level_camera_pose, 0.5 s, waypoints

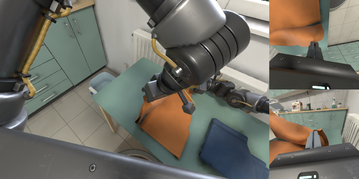R 247 460 407, -95 -3 31, 31 -16 94, 3. L 60 372 224, -25 95 18, -89 -15 -43, 4. Base. Camera 562, 0 81 59, 100 0 0
R562615352405497531531484594003 L515593306475595518411485457004 B500500500

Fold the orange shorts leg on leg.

R567619347405502530530484594005 L520599301479597512412486455004
